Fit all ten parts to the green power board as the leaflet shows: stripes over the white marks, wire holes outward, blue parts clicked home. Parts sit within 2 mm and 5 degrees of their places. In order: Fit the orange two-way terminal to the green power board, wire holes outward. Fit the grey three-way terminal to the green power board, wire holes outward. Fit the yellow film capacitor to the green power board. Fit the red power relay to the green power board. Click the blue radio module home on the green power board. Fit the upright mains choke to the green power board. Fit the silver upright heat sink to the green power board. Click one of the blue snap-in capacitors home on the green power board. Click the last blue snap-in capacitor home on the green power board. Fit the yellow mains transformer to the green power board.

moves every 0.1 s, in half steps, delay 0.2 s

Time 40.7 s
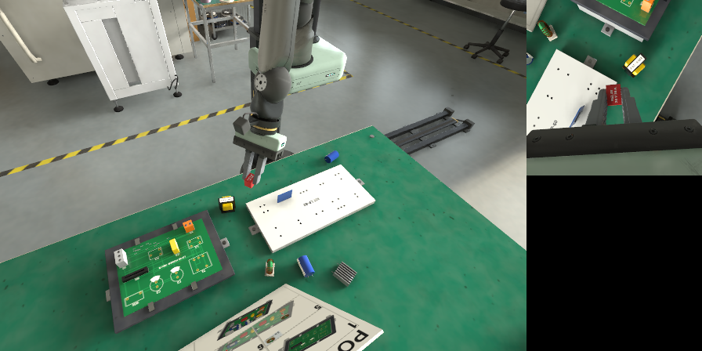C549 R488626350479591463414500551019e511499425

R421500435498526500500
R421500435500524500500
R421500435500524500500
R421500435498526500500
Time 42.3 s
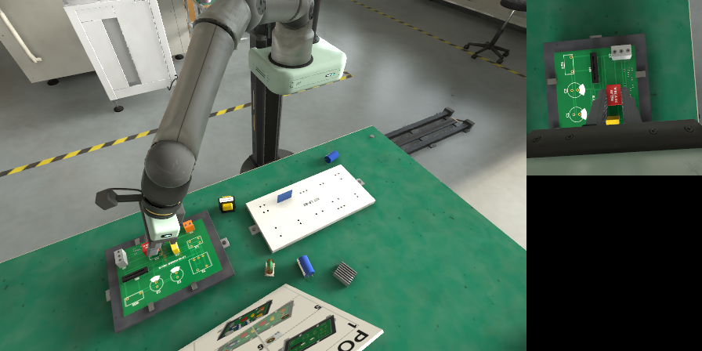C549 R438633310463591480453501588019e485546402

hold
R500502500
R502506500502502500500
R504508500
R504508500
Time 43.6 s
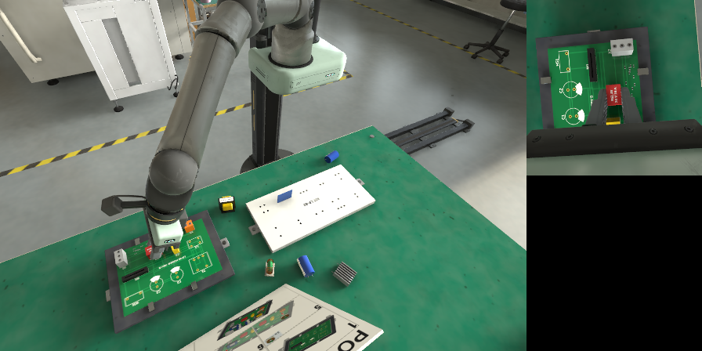C549 R439637310463591481454500589019e485549401

hold
R500502500500500500510
R500502500500500500508
hold
hold
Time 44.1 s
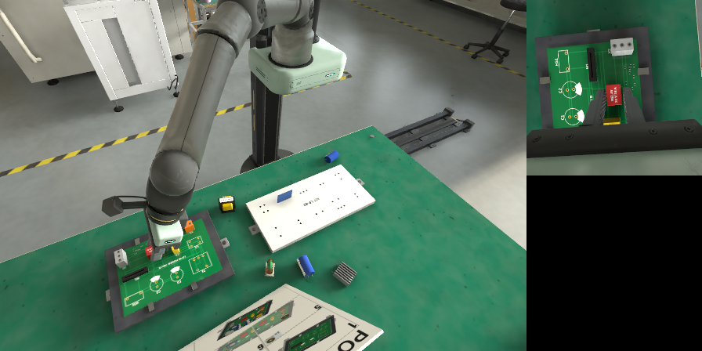C549 R439637310463591481454500589029e485549401

R500498500
R500492500
R506482504
R516472509498500502500
R535462519496500506500
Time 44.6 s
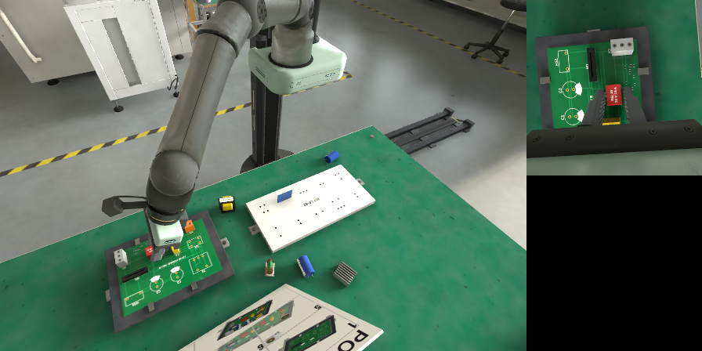C549 R439637310463591481454500589027e485549401

R557458532494500510500
R576460543494502512500
R584472549494502512500
R586484551494500512496
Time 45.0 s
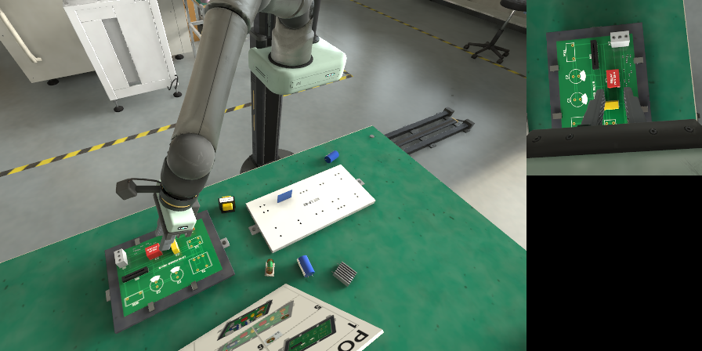C549 R446629314459588478454501589027e491534404

R586494553495500514500
R588498551495500514494
R588500549495502514500
R586498551495502514497
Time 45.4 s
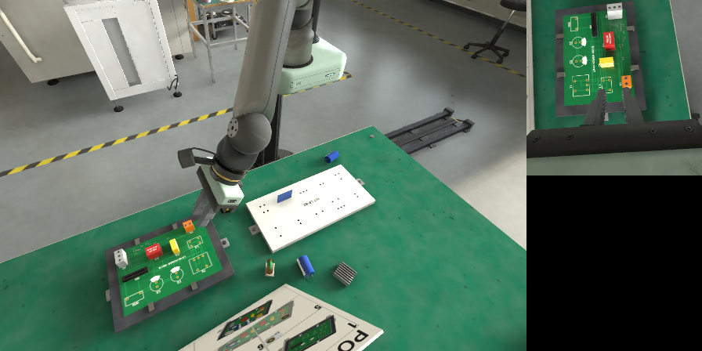C549 R465625325450583474454501589023e512518408

R588500551495500514500
R588504551493500514500
R588514551493502514500
R586522549494502512500
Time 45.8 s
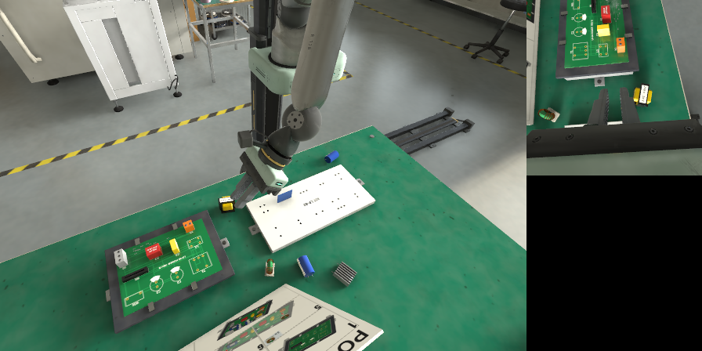C549 R485625336442576470454500589016e536513412

R582528547494500512500
R568528539494500512500
R547522528496502508500
R525512515498502504500e518508505
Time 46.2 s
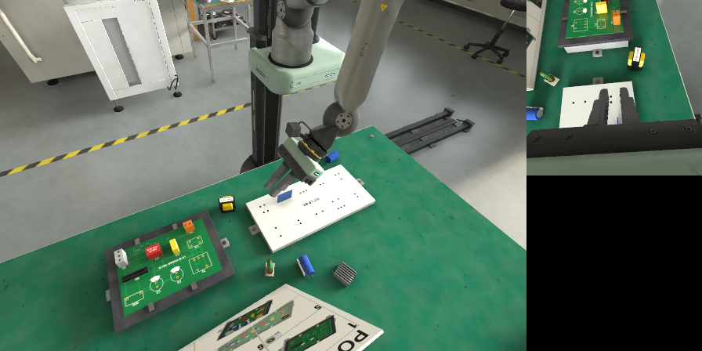C549 R504629347435568466454500589016e559517418

R510504506
hold
hold
hold
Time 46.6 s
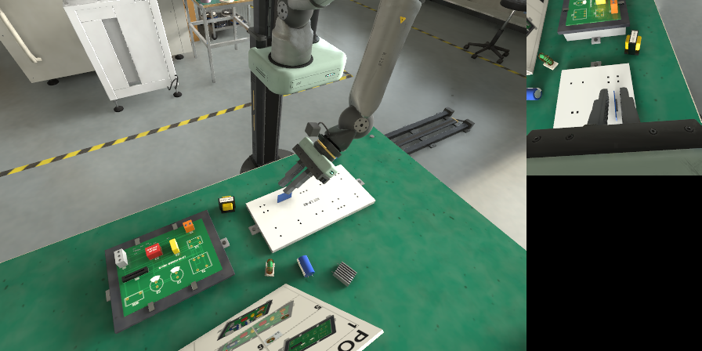C549 R511632351432564465455500589016e566519420

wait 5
R500500502
R500500502498498500500
R502500502496498498500
R502504502496498498500
R500516500
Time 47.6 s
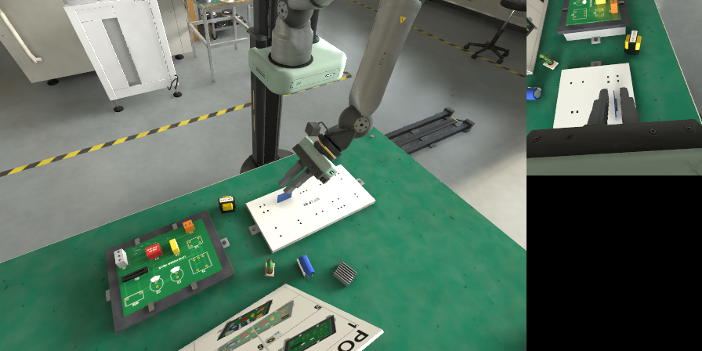C549 R511632351432564465454501589016e567519420

R500528500
R500536500
R502536500
R502528500
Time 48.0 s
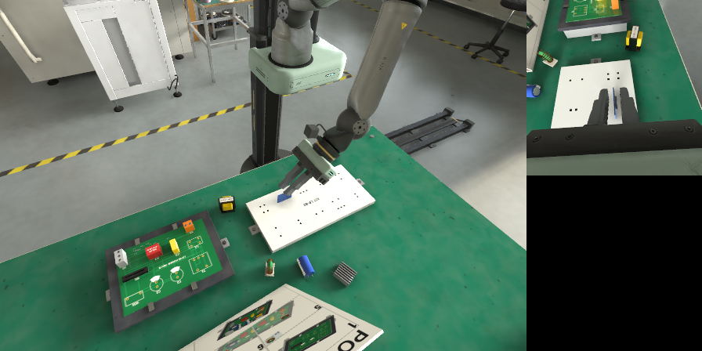C549 R511635351433564463454503589016e569522419

R500516500
R498506500
hold
hold
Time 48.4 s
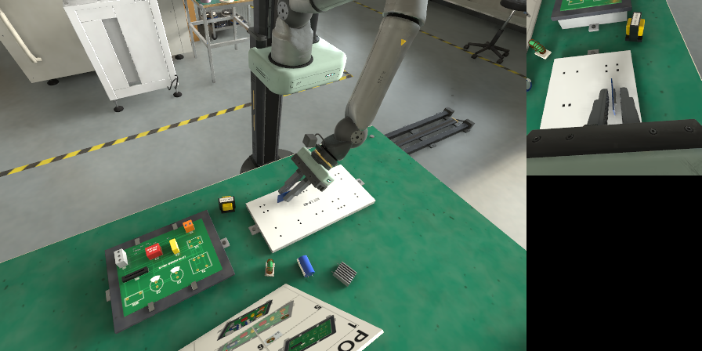C549 R511641351433564463454503589016e572528417

R500500500500500500484
hold
hold
hold
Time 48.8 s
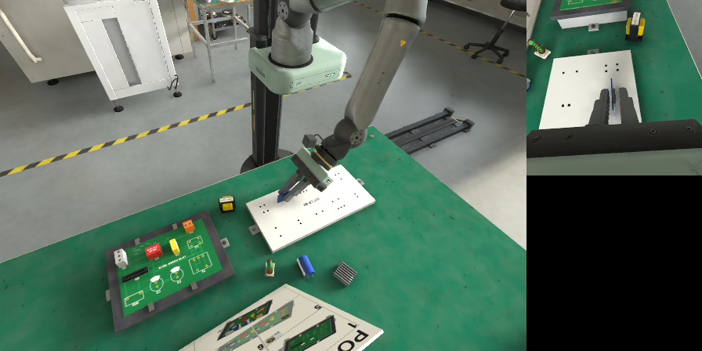C549 R511642351433564463454503589004e572528417

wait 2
R500496500
R500488500
R500474500
R498462500
R488452492
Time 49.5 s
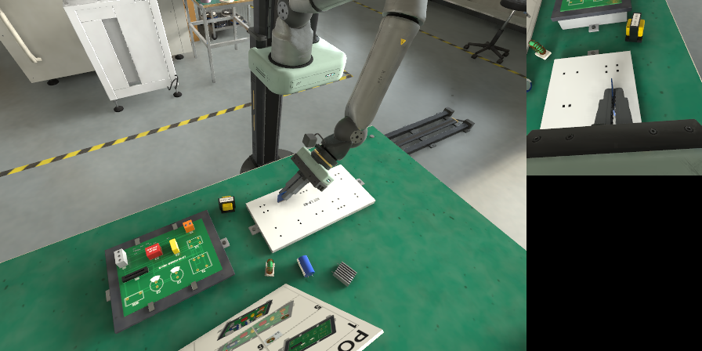C549 R511640351433564463454503589003e571525418

R475448481
R453450468
R432454455
R420468445502500500500
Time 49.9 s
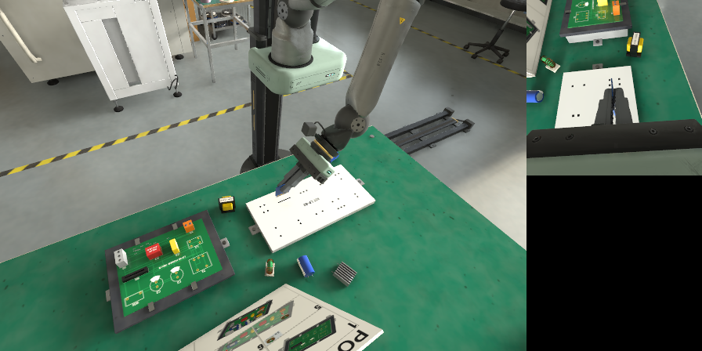C549 R508631349433564463454503589003e566519420

R416484441
R414494441
R414498443
R414500443
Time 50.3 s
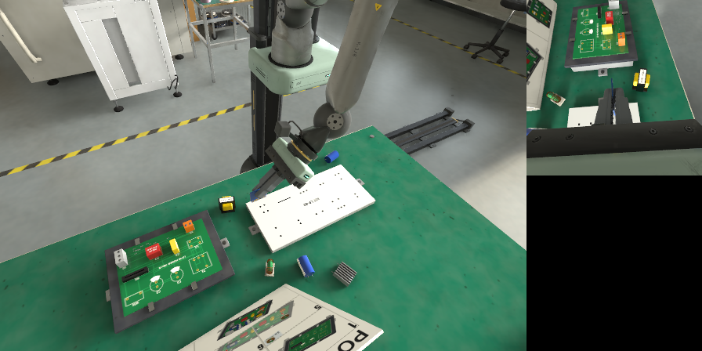C549 R492624338433565464454502589003e553517414

R414500441500498502500
R416500441
R414500441
R414500441500500500500
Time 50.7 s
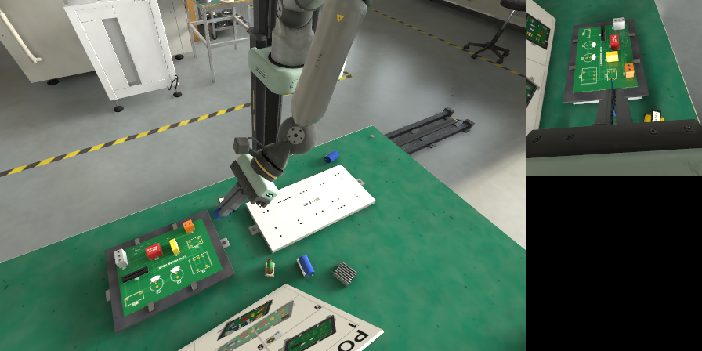C549 R472623325432564464454501589003e539523406

R416502441
R416508441
R416518443
R418528443
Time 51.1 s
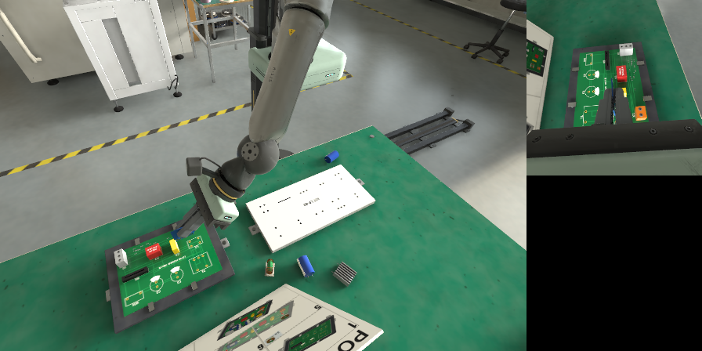C549 R453623313432564465454500589003e521531400

R426532447500498502500
R446524462
R467514477
R486506489
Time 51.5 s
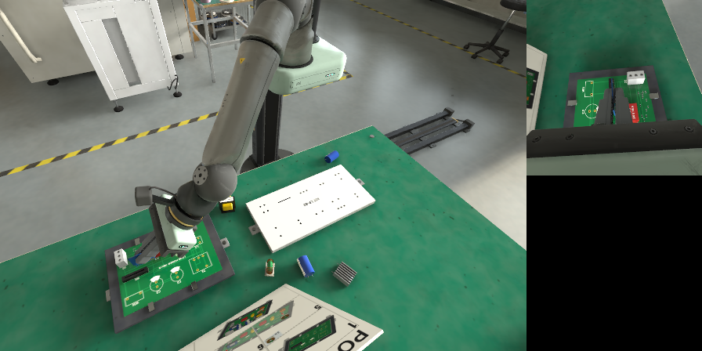C549 R435629301432564465454500589003e503548396

hold
R502500500500500500500
R502500500
hold
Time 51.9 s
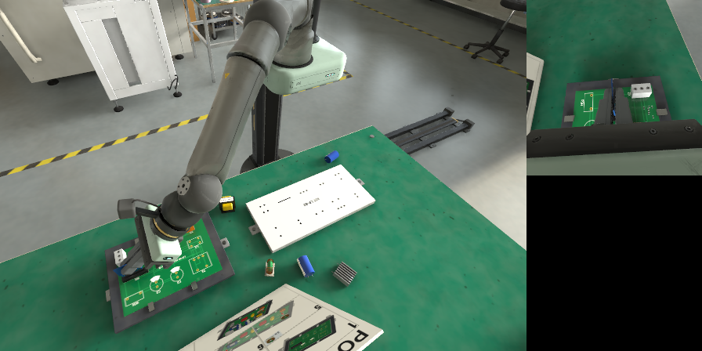C549 R430631298432564464453500588003e499554395

R502504498
R504508498
R502510498
R500508500
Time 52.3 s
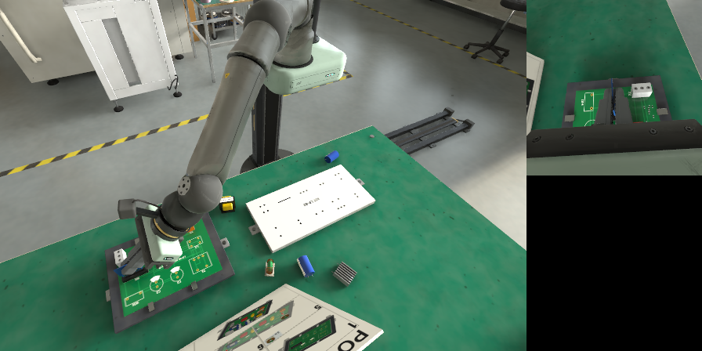C549 R431631298432564464453500589003e499555395

R500510500
R502512498
R502514498
R502514498
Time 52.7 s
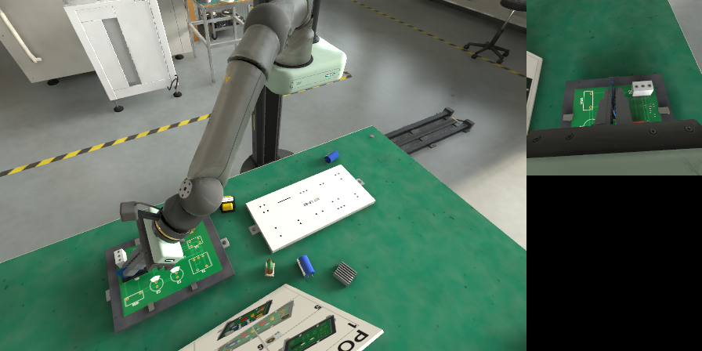C549 R431633298432564465454500589003e499556395

R502518498
R502520498
R502522498
R502526498
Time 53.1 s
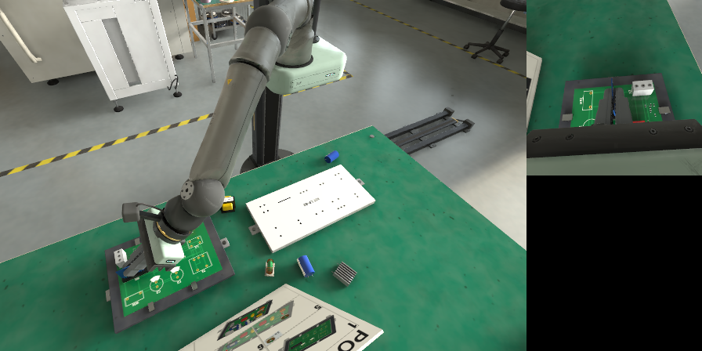C549 R431633298431563464454500589003e499557395

R502528498
R502532498
R502534498
R502536498
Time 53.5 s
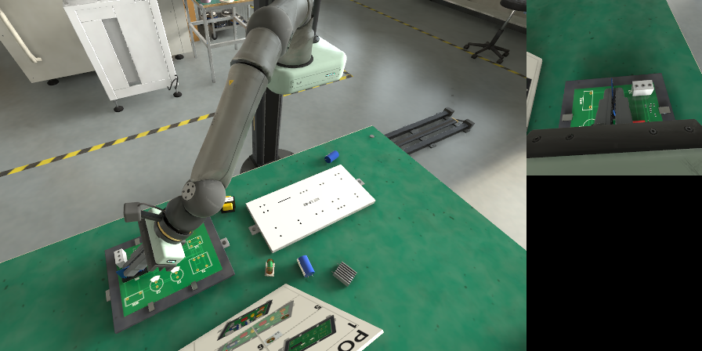C549 R431633298430562464454500589003e500557395

hold
R502536498
hold
hold
R502534498
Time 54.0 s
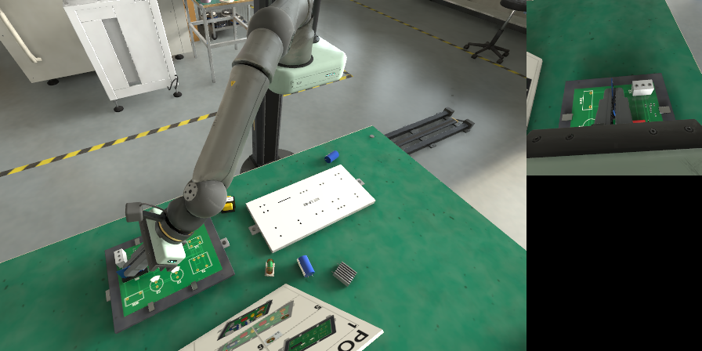C549 R431633298430561464454500589003e500558394

R502528498
R500524498
R500518498
R500514498
R500508498
R500504498
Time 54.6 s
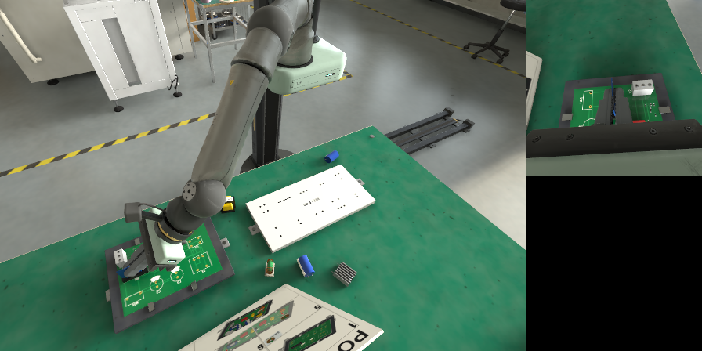C549 R431633298431562464454499589003e500557395

R500498498
R500496498
hold
R500500498
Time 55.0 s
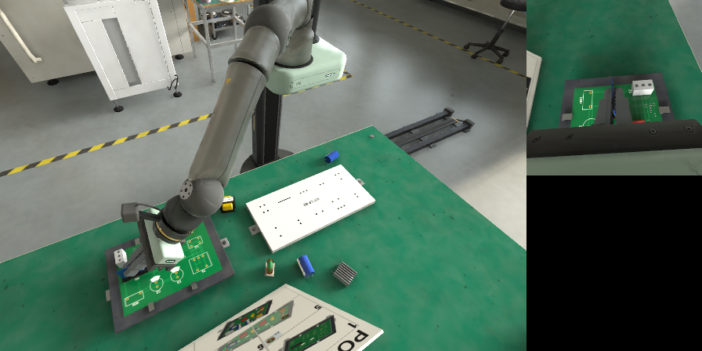C549 R431633298432564465454500589003e499556395

R502510498
R502514498
R502514498
R502518498
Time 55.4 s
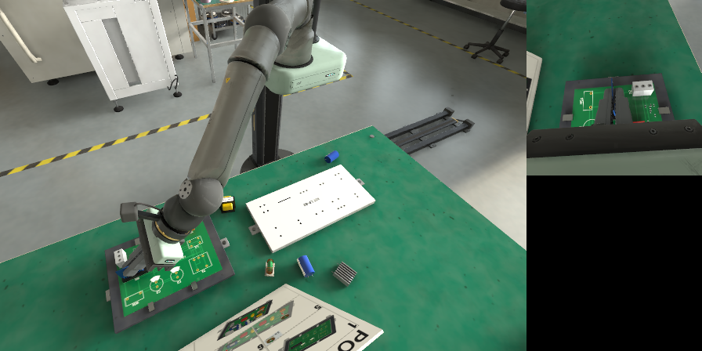C549 R430633298432564464454500589003e499556395

R502522498
R502524498
R502526498
R502530498
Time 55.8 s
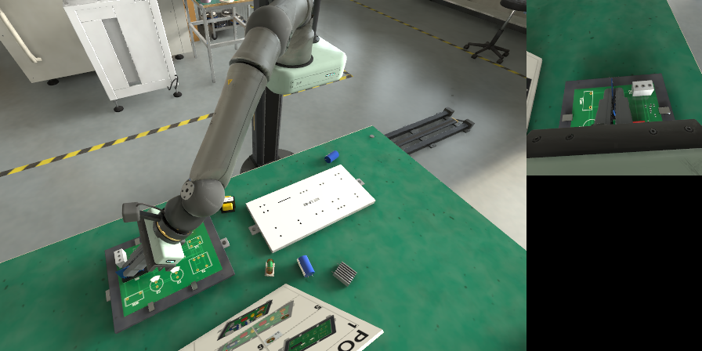C549 R430633298431563464454500589003e500557395

R502532498
R502536498
R502538498
R502540498
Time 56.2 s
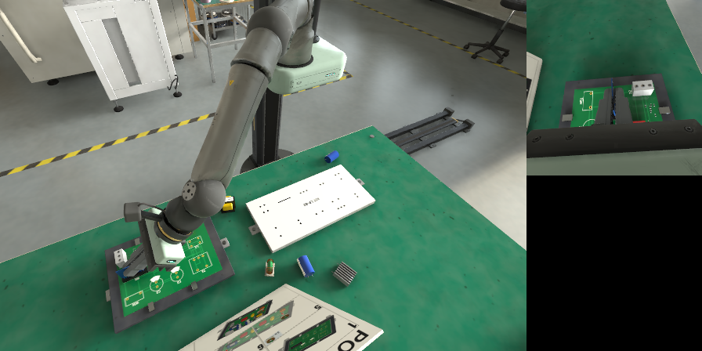C549 R431633298430562464454500589003e500557395

R500504496502500498500
R500506496502500496500
hold
hold
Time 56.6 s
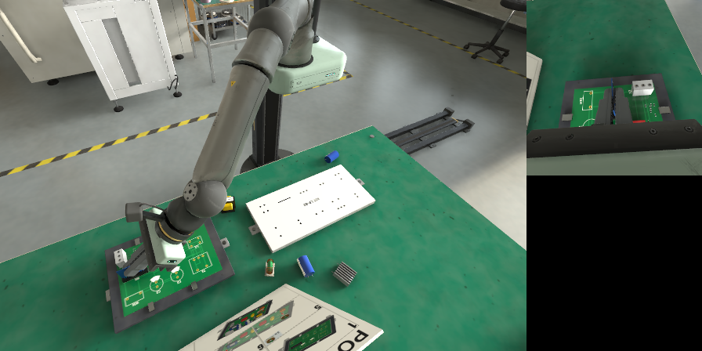C549 R431633298430562464454499589003e501557394

hold
hold
R500504498500498498500
R502502498500498496500
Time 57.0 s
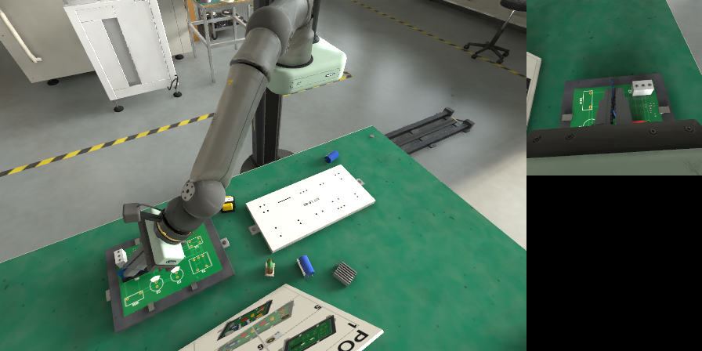C549 R431633298431563465454499589003e500557395

R504500500
R504502500
R504508498
R502512498
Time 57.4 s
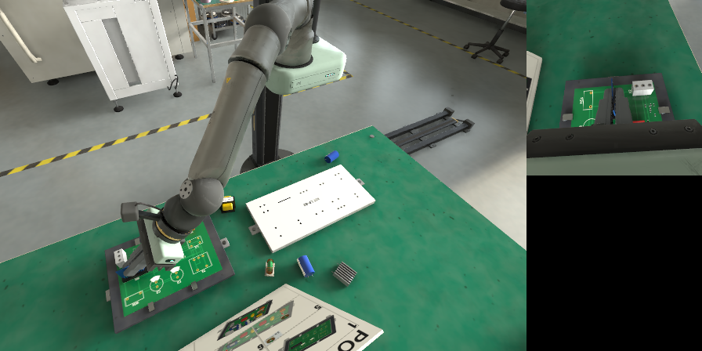C549 R431633298432564464454500589003e499556395

R502516498
R502520498
R502522498
R504522498
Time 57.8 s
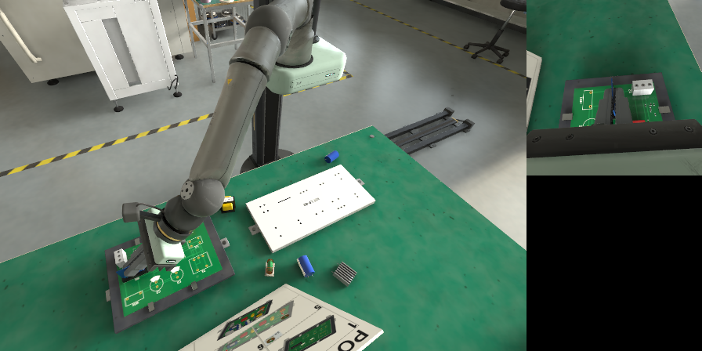C549 R431633298431563464454500589003e499557395

R504524498
R504526498
R502524498
R502526498
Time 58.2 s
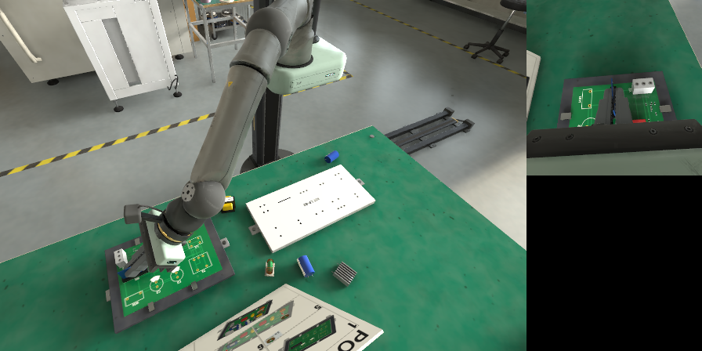C549 R431634298431563465454500589003e499558395

R502528498
R502532498
R502534498
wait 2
R502520498
R502508498
R502504498
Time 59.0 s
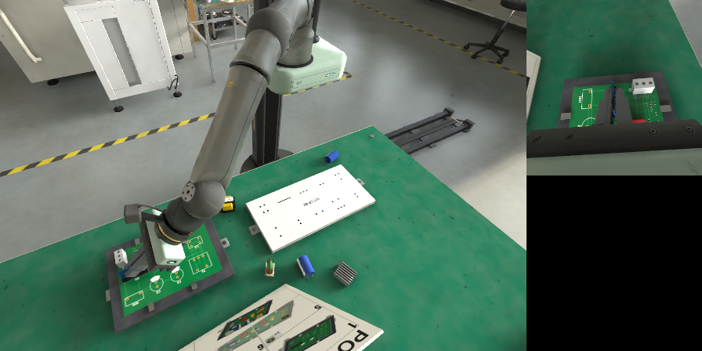C549 R431634298431563464454500589003e499558395

hold
R502502498
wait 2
R504502498500500500510
hold
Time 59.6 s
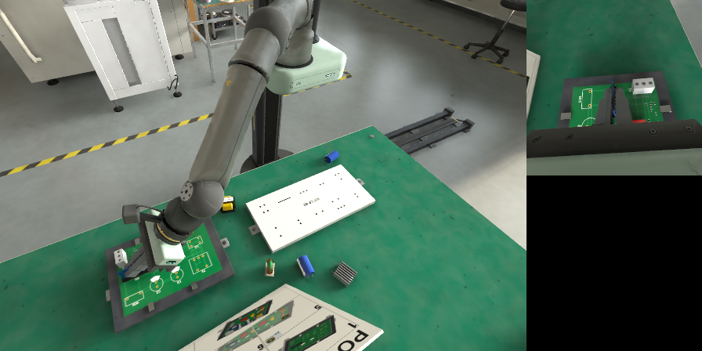C549 R431634298432564465454500589003e499557395

hold
hold
R498500502
R496496502
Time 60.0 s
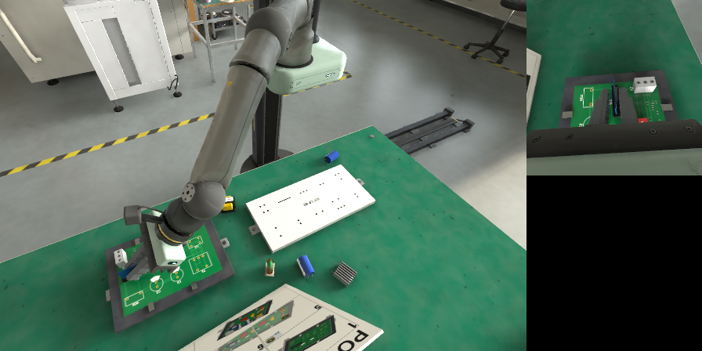C549 R431634297432564465454500589013e499558395

R498486500
R500474500
R506462502500498500500
R516456501500494500500
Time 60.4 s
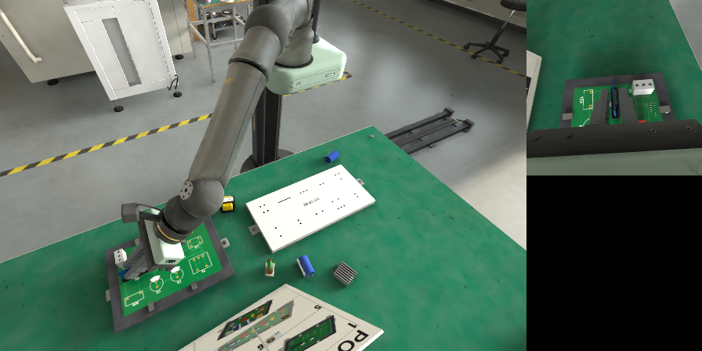C549 R431632298432564465454500589013e499556395

R536460501500486500500
R560470502500476500500
R578480505500470500500
R584490507500466500500
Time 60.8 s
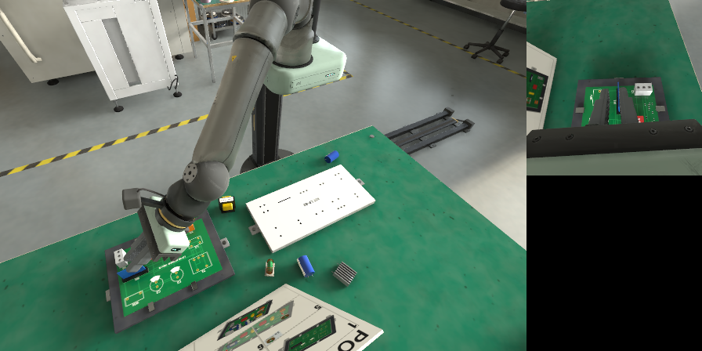C549 R437624298435564459447500585013e502546396

R586498507500466500503
R588502507500466500500
R588504507502466498503
R586504509502466498500
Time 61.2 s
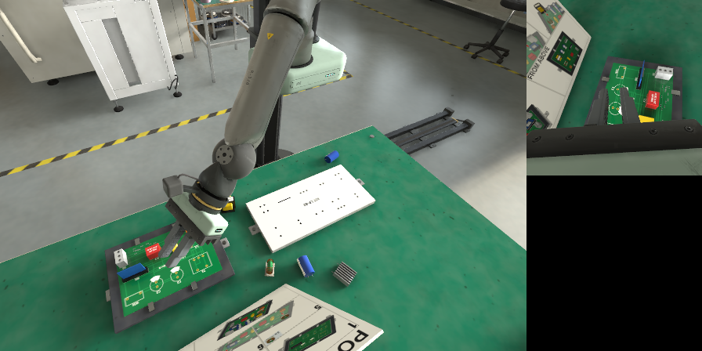C549 R455622299447564444427500568016e515533399

R584506509500466500503
R592510504500466500500
R586520505500466500500
R584536507500466500500
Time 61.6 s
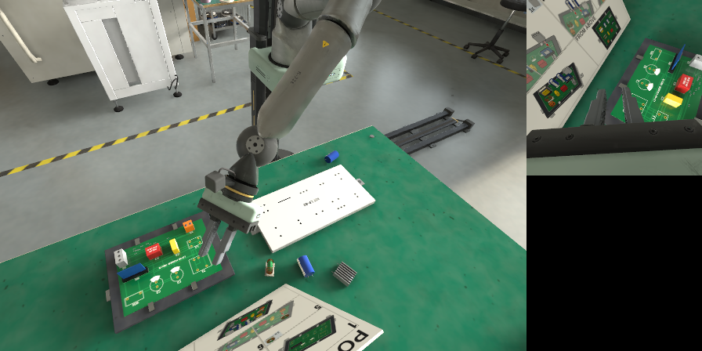C549 R475623300464564432411500547022e542537400

R586542505500466500500
R580538505500468500500
R564532505500474500500
R546522504500482500500
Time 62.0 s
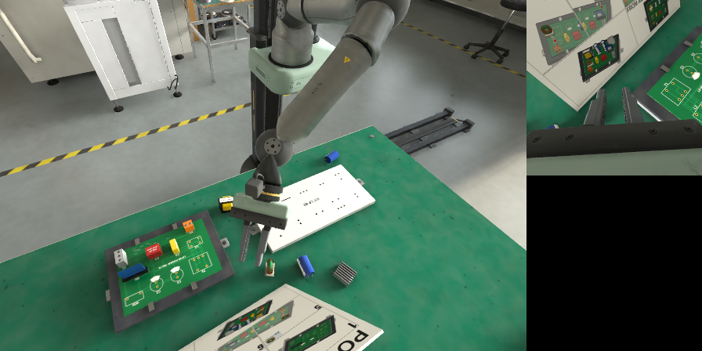C549 R496631302485564425402500520022e558546402

R524510503500490500500
R510506502
hold
hold
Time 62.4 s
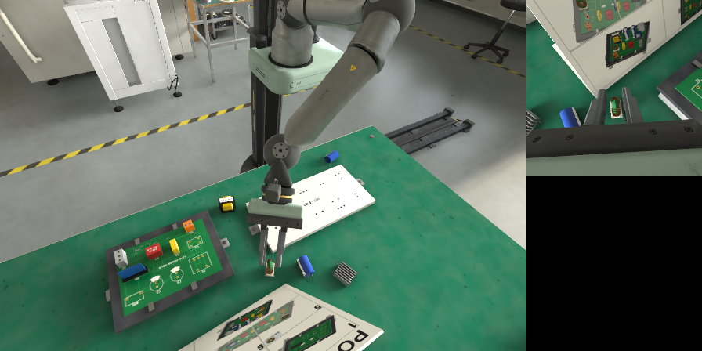C549 R502634302491564424401500511022e561549402

hold
R498508500500498498500
R498520498
R498534498
R500538500
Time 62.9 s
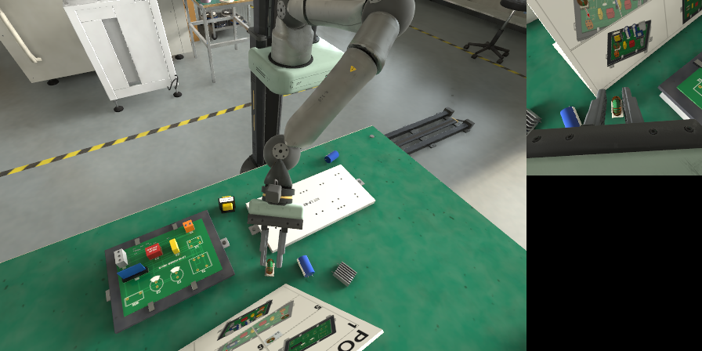C549 R502636302493565424401501510022e560551402

R498532502
R498520500
hold
hold
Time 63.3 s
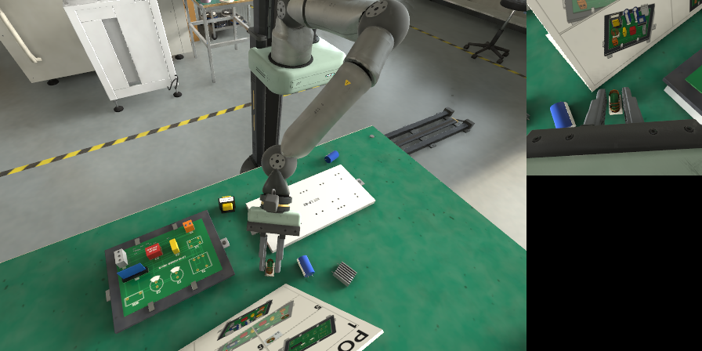C549 R502642302493565424401501510022e560555401

R500500500500500500478
hold
hold
hold
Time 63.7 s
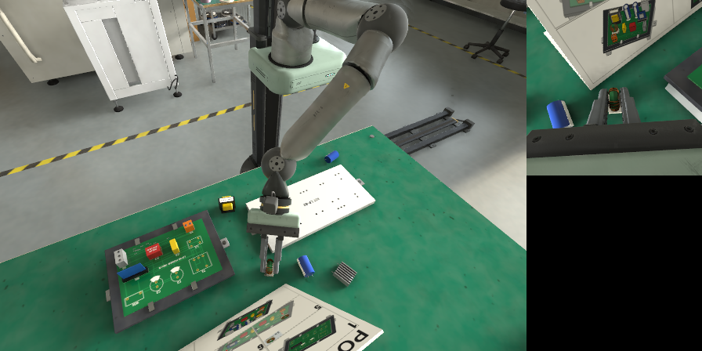C549 R502643302493565424401501510013e560556400

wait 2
R502494500
R502488500
R500476500
R498466500
R492456502500504500500
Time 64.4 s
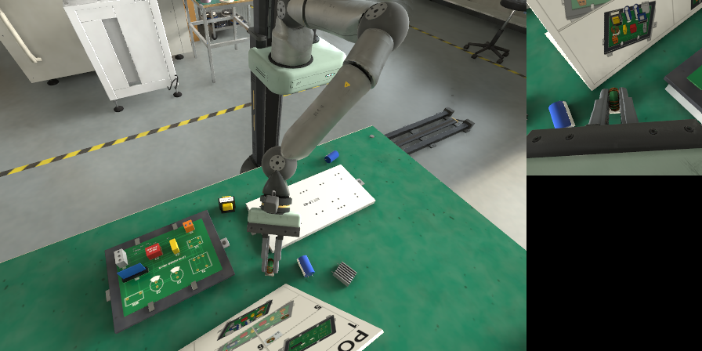C549 R502642302493565424401501510013e560555401

R484452505500510500500
R470458509500518500500
R457470514500526500500
R449482514500532500500
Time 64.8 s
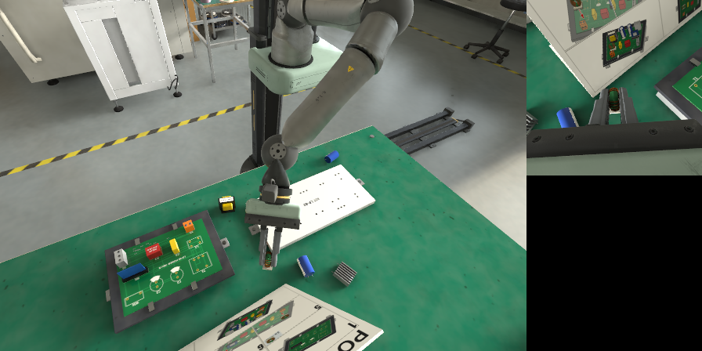C549 R500633303490564424401501514013e560548402

R447492514500536500500
R445498516500536500500
R445500516500534500500
R445500516500534500500
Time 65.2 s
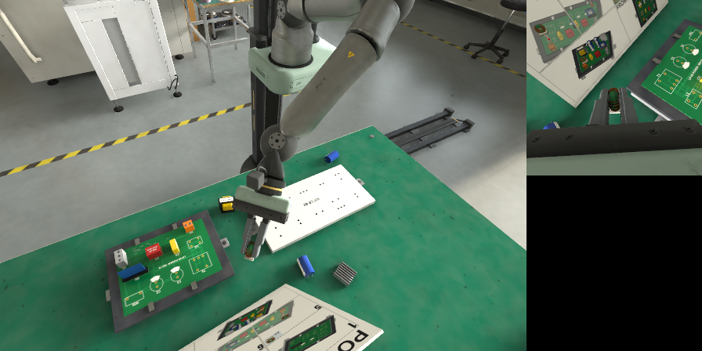C549 R488629306471564429408501539013e558542403

R445500516502536500500
R445500516502536500500
R445500516500534500500
R445500518500534500500
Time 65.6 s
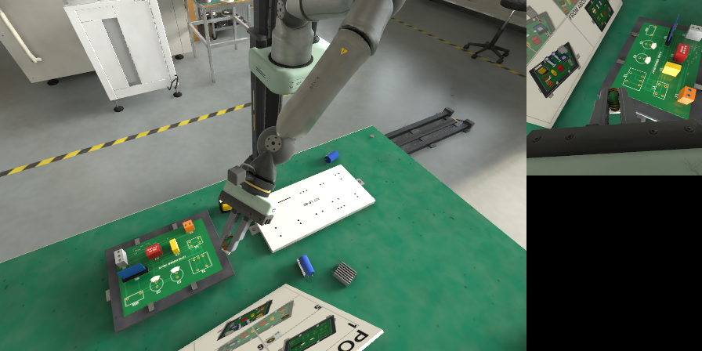C549 R478629310455565438420501559013e552539402

R447500516500534500500
R449510516500534500500
R453518516500530500500
R466518511500522500500
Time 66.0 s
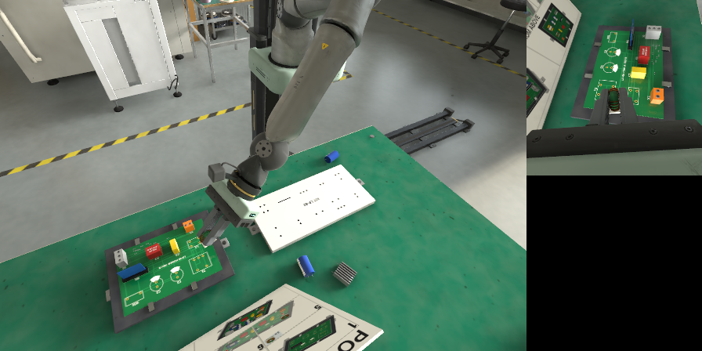C549 R465629313441565452438501578013e541535400

R478512507500514500500
R490506502
hold
hold
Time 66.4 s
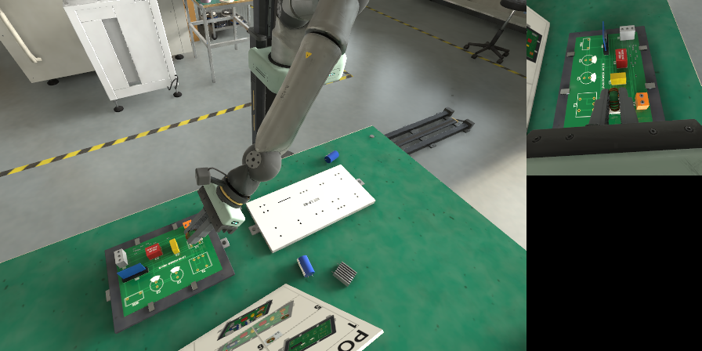C549 R458632316433565463453501588013e535538398

hold
R500502500500500502500
R500506500
R502510500500500502500
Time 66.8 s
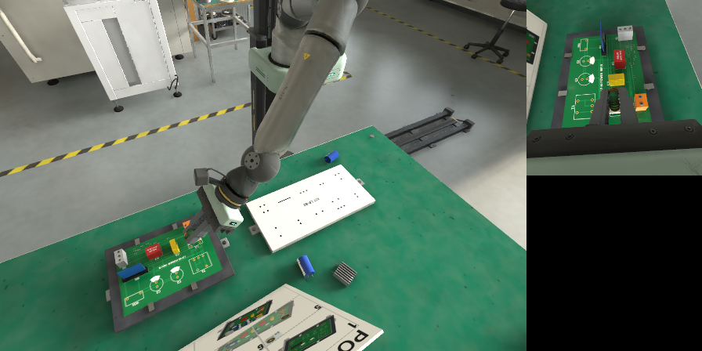C549 R457633316433565464453501588013e535539397

R500508500
R500506500
R500506500
R500508500
